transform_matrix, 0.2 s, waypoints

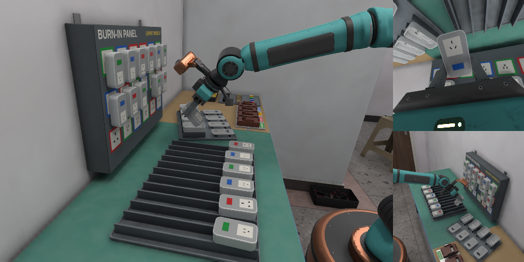R 728 -394 166, 46 -42 -78, 54 83 -13, 53. Camera 927 427 437, -24 -89 -39, -97 25 4
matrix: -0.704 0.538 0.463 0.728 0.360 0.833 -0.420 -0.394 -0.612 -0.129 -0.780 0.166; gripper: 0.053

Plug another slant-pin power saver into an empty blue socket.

matrix: -0.584 0.542 0.604 0.749 0.276 0.833 -0.480 -0.412 -0.763 -0.113 -0.636 0.189; gripper: 0.047
